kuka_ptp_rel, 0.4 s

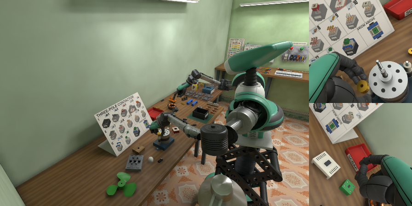R joints 56 53 -37 122 57 -86 31, 492 -168 999, 0 -1 -100, 94 34 0, 0, tips 33 78 94, 29 110 121, 5 40 64, -10 37 58, -22 37 55. L joints 113 74 -117 115 77 -40 37, 505 232 918, -4 -19 -98, -97 24 -1, 26, tips 15 -26 125, 24 -67 126, 6 -67 125, -10 -40 60, -22 -41 55. Torso joints 243. Base. Camera 112 1028 1578, 42 -79 -44, -89 -45 -4

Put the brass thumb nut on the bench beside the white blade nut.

L: PTP_REL {A1 -6.39, A2 -3.47, A3 6.80, A4 -11.19, A5 34.30, A6 -4.13, A7 -61.52}
L: GRIP(25.2)
L: SET_middle({middle_x 1.0, middle_y -0.1, middle_z 0.0})
L: SET_ring({ring_x 0.1, ring_y -0.6, ring_z 3.1})
L: SET_little({little_x -1.0, little_y -0.4, little_z 1.2})
